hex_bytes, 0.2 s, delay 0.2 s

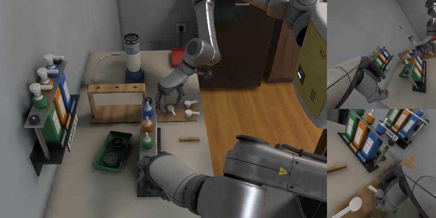R 14 805 928, -2 100 -1, -93 -2 -36, 37, tips 14 24 134, 25 77 136, 7 78 135, -11 44 71. L -20 575 414, -30 91 29, 65 42 -63, 30, tips 15 -28 134, 26 -73 135, 7 -74 135, -11 -43 71. Base. Camera 1638, -1 66 75, 100 2 0

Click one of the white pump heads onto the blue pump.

800800800800800800C0081384A80D80079A8008007A8801800800800800800800800800800B5B800800800800800800800800800800800800800800800
